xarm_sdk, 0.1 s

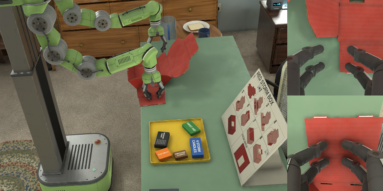R 556 -196 19, 6 0 -100, -100 -7 -6, 23, tips 18 -20 146, 18 19 147, -18 20 147, -18 -20 147. L 592 235 40, 2 -16 -99, -100 -6 0, 41, tips 19 28 147, 18 -28 147, -18 -28 146, -18 28 146. Base. Camera 572 -1769 1172, -4 81 -59, 100 -1 -8
right.set_servo_cartesian([555.8, -196.5, 18.7, -176.8, -0.1, -85.9])
right.set_gripper_position(158)
right.move_thumb(18.3, -20.2, 146.4)
right.move_index(18.4, 19.3, 146.7)
right.move_middle(-18.4, 19.5, 146.6)
right.move_ring(-18.4, -19.6, 146.9)
left.set_servo_cartesian([592.3, 234.9, 39.9, -179.7, -9.4, -86.3])
left.set_gripper_position(273)
left.move_thumb(18.6, 28.3, 146.5)
left.move_index(18.4, -28.3, 146.7)
left.move_middle(-18.4, -27.9, 146.4)
left.move_ring(-18.4, 27.5, 146.5)
base.move(0.0, 0.0, 0.0)

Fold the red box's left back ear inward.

right.set_servo_cartesian([553.3, -195.4, 6.6, -176.8, 0.1, -86.0])
right.set_gripper_position(197)
right.move_thumb(18.3, -19.6, 146.5)
right.move_index(18.4, 24.9, 148.7)
right.move_middle(-18.4, 24.0, 149.3)
right.move_ring(-18.4, -19.9, 146.9)
left.set_servo_cartesian([596.6, 229.0, 35.0, -179.8, -9.8, -86.3])
left.set_gripper_position(270)
left.move_thumb(18.4, 28.7, 146.4)
left.move_index(18.4, -28.8, 146.2)
left.move_middle(-18.4, -27.7, 146.5)
left.move_ring(-18.4, 27.1, 146.4)
